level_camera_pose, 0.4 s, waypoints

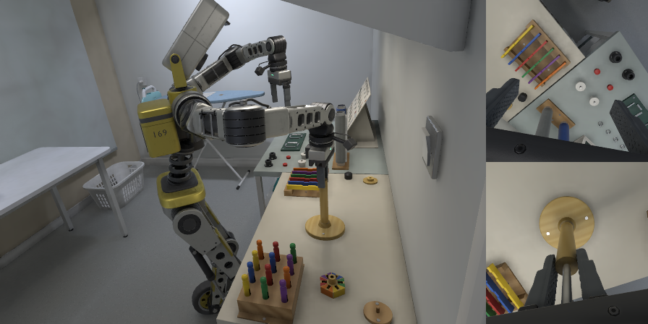R 180 456 825, 0 100 0, -47 0 -88, 24. L 110 290 1195, 0 100 0, -30 0 95, 110. Base. Camera 628, -5 40 91, 99 13 0
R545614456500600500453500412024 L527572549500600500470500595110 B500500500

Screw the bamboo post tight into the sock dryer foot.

R545614456500600500402500482000
